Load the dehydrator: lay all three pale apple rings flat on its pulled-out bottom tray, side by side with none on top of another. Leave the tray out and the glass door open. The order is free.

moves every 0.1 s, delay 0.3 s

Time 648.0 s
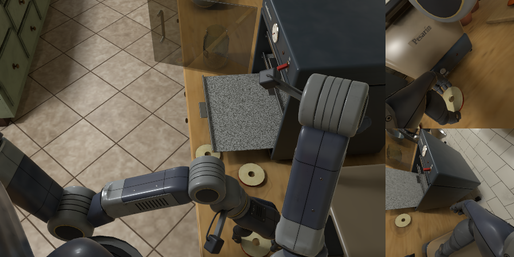C551 R556629348500600500565500576096t515488623i521606624m504606625r487607622l472604602e537644289 L532688325501600500402501518062t515493624i521416625m504415626r488421622l472419609e436669332

L497486548500499500500
L496488552500498500500
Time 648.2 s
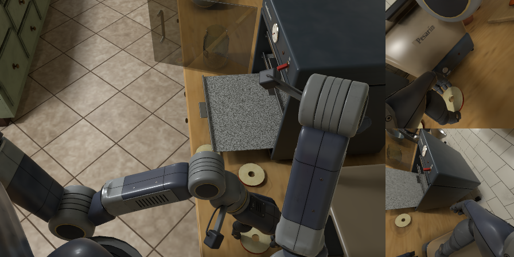C551 R556629348500600500565500576096t515488623i521606624m504606625r487607622l472604602e537644289 L532685330502600500401502517062t515493624i521416625m504415626r488421622l472419609e437669333

L496490553500498500500
L497493553500498500500
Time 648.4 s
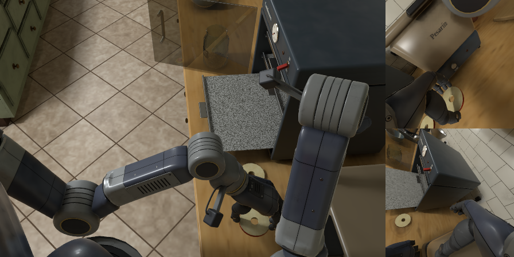C551 R556629348500600500565500576096t515488623i521606624m504606625r487607622l472604602e537644289 L532682340501600500401501516062t515493624i521416625m504415626r488421622l472419609e439668336

L497495553500498500500
L497495553500498500500
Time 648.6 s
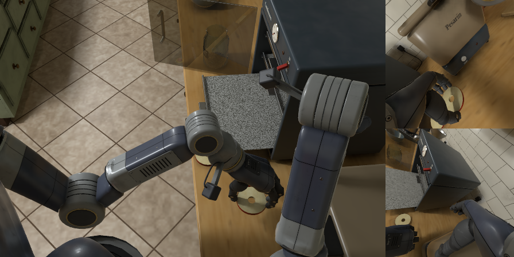C551 R556629349500600500565500576096t515488623i521606624m504606625r487607622l472604602e537644289 L531679355501600500401501514062t515493624i521416625m504415626r488421622l472419609e440667341

L496497553500498500500e509489519
L496499553
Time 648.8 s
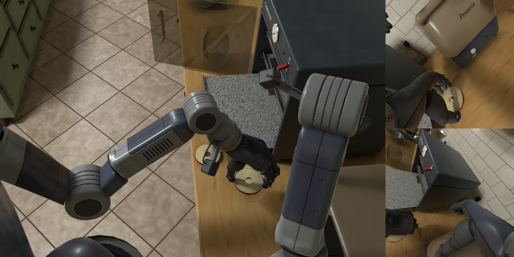C551 R556629348500600500565500576096t515488623i521606624m504606625r487607622l472604602e537644289 L530678367501600500401501513062t515493624i521416625m504415626r488421622l472419609e442665345

L497502552501498500500
L497505547
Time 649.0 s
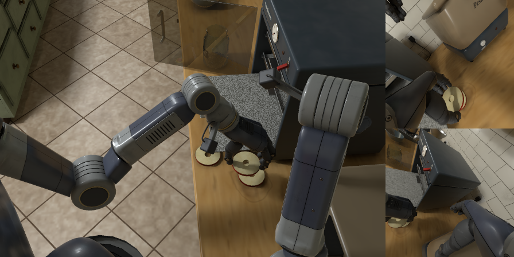C551 R556629349500600500565500576096t515488623i521606624m504606625r487607622l472604602e537644289 L529678379501600499401501511062t515493624i521416625m504415626r488421622l472419609e444663349

L497508538500499499500
L497510525500499499500
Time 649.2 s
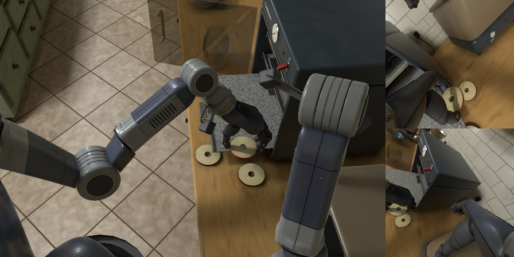C551 R556629349500600500565500576096t515488623i521606624m504606625r487607622l472604602e537644289 L529679388501600500401501510062t515493624i521416625m504415626r488421622l472419609e445660355

L498511514
L498509506
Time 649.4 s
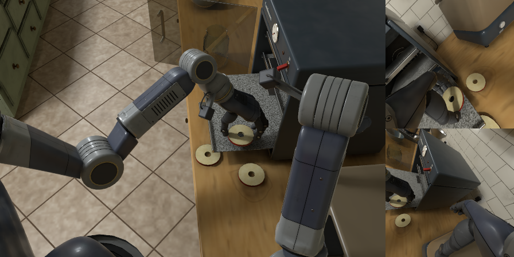C551 R556629349500600500565500576096t515488623i521606624m504606625r487607622l472604602e537644289 L529681396501600499400501510062t515493624i521416625m504415626r488421622l472419609e446659359

L498505501t501497500
L499502500t500499500i500501500m500501500
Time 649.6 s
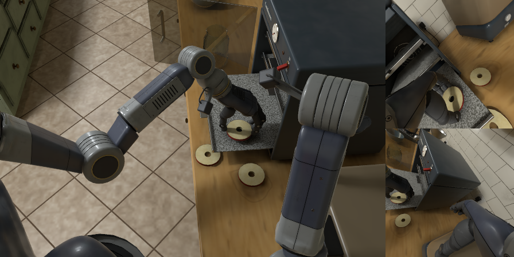C551 R556629349500600500565500576096t515488623i521606624m504606625r487607622l472604602e537644289 L528683400501600499400501509062t515493624i521416625m504415626r488421622l472419609e445658361

Lt500501500i500499500m500499500r500499500l500499500
Lt500502500i500497500m500497500r500497500l500497500
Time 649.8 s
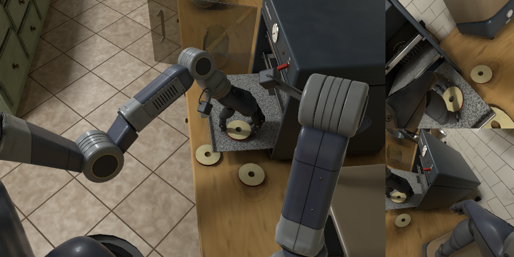C551 R556629348500600500565500576096t515488623i521606624m504606625r487607622l472604602e537644289 L528685400502600500400502509063t515493624i521416625m504415626r488421622l472419609e445659361

Lt500503500i500496500m500496500r500496500l500496500
Lt500504500i500495500m500495500r500495500
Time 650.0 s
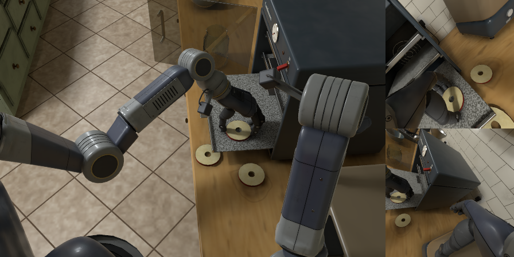C551 R556629348500600500565500576096t515488623i521606624m504606625r487607622l472604602e537644289 L528685400502600500400502509064t515494624i521415625m504415626r488421622l472419609e445659361

Lt500505500i500495500m500496500r500489500l500492499
Lt500504500
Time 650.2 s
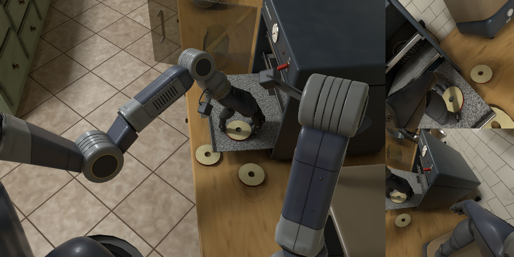C551 R556629348500600500565500576096t515488623i521606624m504606625r487607622l472604602e537644289 L528685400502600500400502509067t515495624i521413625m504412626r488419622l472416609e445659361

Lm500498500l501496499
Lt500499500l500497499
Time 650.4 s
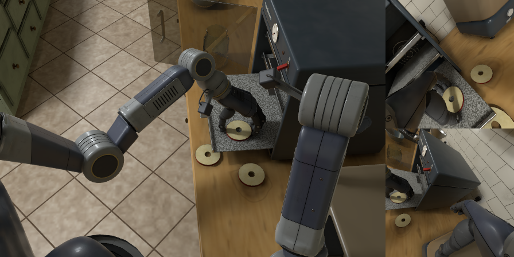C551 R556629348500600500565500576096t515488623i521606624m504606625r487607622l472604602e537644289 L528685400501600500400501509073t515498624i521410625m504410626r488414622l472413609e445659361

hold
hold
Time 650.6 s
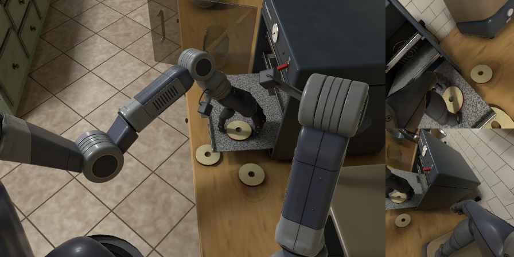C551 R556629348500600500565500576096t515488623i521606624m504606625r487607622l472604602e537644289 L528685400502600500400502509076t515500624i521408625m504408626r488408622l472407608e445659361

L494490492500504500500t500503500i500496500m500496500r500496500l500497499
L491481484500508500500t500504500
L492481474500512500500t500503500
L493486467500516500500
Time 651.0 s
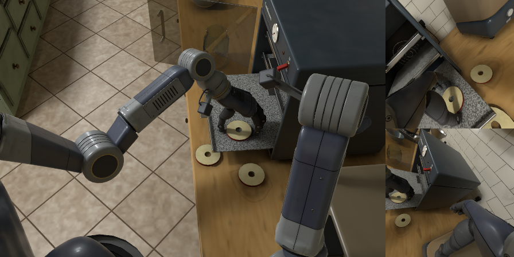C551 R556629349500600500565500576096t515488623i521606624m504606625r487607622l472604602e537644289 L528684400501600500401501510076t515499624i521408625m504408626r488408622l472406607e445659360

L495493464500517500500
L499498463500517500500
